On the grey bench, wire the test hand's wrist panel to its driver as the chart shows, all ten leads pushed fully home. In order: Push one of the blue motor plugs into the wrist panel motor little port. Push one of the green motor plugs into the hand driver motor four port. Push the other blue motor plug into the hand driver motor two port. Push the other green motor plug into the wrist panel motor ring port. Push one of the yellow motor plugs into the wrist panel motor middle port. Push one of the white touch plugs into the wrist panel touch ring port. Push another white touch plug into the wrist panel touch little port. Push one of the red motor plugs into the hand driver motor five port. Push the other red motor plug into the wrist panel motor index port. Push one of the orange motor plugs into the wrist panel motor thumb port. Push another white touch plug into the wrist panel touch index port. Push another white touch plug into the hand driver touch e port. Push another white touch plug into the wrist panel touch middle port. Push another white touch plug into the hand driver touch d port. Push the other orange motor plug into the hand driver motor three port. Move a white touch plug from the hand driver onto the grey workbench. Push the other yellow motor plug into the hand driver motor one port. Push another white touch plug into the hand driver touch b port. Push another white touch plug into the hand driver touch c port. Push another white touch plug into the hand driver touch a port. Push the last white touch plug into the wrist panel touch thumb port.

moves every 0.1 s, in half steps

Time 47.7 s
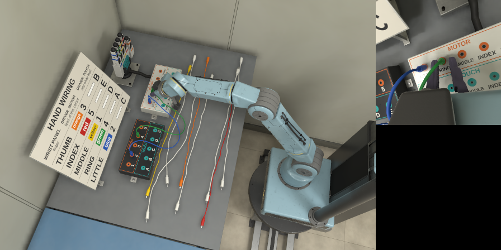C565 R465813435442577526541500591019e570760393

R531460485503494494500
R547462481507484484500
R552474487512476475500
R549486505512470468500
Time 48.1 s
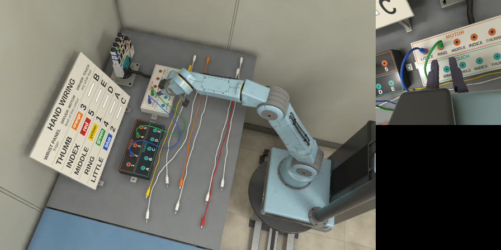C565 R472806432446580524533494594019e577755391

R543496524514468463500
R540500540514466463500
R537502546514464463500
R537502550515464462500
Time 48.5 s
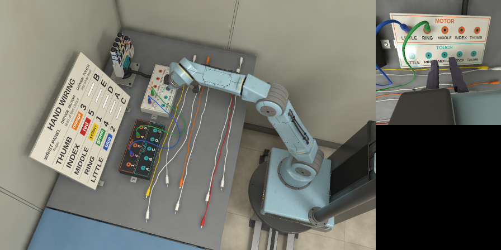C565 R482804439465591522502477597019e576757396

R533502548516466464500
R535500547515466464500
R536502549514466463500
R533504548514466463500
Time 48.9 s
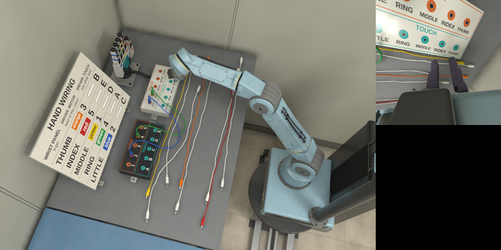C565 R490804450486596526469471591019e571763401

R532502546515466464500
R532500546515466464500
R532502546516466464500
R531502544516466464500
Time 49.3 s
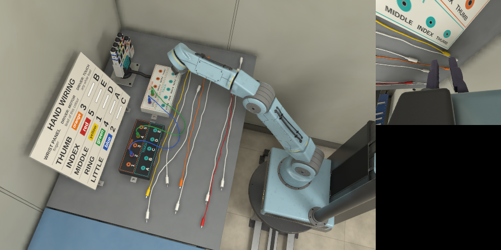C565 R497805460504594535440475576019e567767404

R534500545516466464500
R532502546514466463500
R529508541514466463500
R524522535515468464500
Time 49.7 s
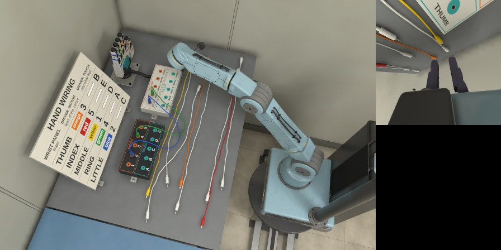C565 R504806469519586547417488555019e566769405

R515532524514472472500
R506542511509478479500
R501534502505486488500
R500516500
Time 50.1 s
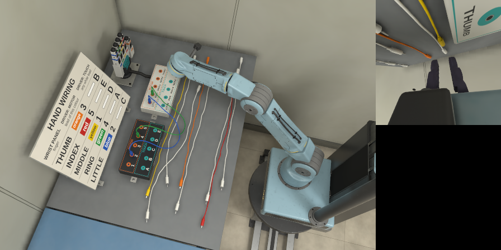C565 R506813473524579556408499540019e566769403

R500502500502500499500
hold
hold
hold
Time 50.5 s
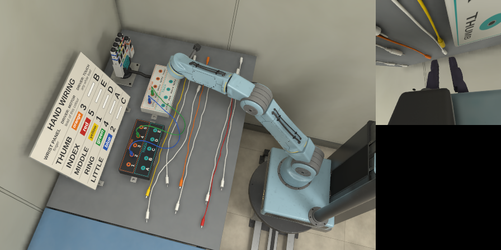C565 R507813473524579557408500540019e565769403

hold
R502518512500488500500
R505536522500478500500
R507540526500480500500
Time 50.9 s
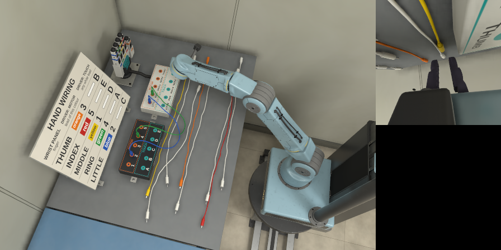C565 R507818476519579559405500531019e568767404

R504536520500488500500
R502532512
R500526504
R500514500
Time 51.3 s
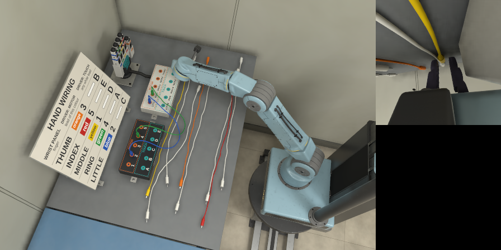C565 R508824478517579559404500527019e568767406

R500506500
hold
R500502500500500500481
hold
